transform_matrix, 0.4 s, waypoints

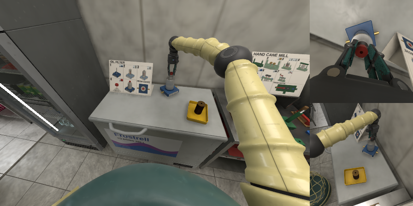R 976 83 211, -1 -1 -100, -22 98 -1, 31. Camera 130 20 657, 69 17 -70, 24 -97 0
matrix: -0.976 -0.217 -0.006 0.976 -0.217 0.976 -0.011 0.083 0.009 -0.009 -1.000 0.211; gripper: 0.031

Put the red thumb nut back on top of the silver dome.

matrix: -0.976 -0.216 -0.006 0.975 -0.216 0.976 -0.011 0.083 0.008 -0.009 -1.000 0.201; gripper: 0.021
